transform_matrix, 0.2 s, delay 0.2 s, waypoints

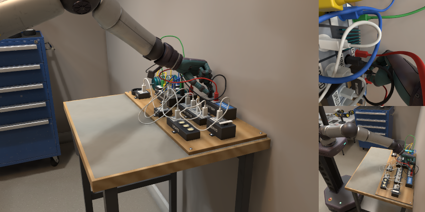R 793 -10 890, 34 -67 -66, 90 43 3, 4, tips 13 34 124, 15 62 126, 7 45 62, -10 43 56, -22 42 51. Base. Camera 265 -842 1190, 36 87 -34, 92 -39 -2
matrix: -0.261 0.904 0.339 0.793 0.608 0.427 -0.669 -0.010 -0.749 0.031 -0.661 0.890; gripper: 0.004; thumb: 0.013 0.034 0.124; index: 0.015 0.062 0.126; middle: 0.007 0.045 0.062; ring: -0.010 0.043 0.056; little: -0.022 0.042 0.051
base: 0.000 0.000 0.000

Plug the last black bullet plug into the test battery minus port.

matrix: -0.269 0.904 0.333 0.793 0.611 0.427 -0.667 -0.010 -0.745 0.024 -0.667 0.891; gripper: 0.009; thumb: 0.015 0.030 0.124; index: 0.014 0.065 0.125; middle: 0.007 0.043 0.071; ring: -0.010 0.041 0.064; little: -0.021 0.039 0.058
base: 0.000 0.000 0.001
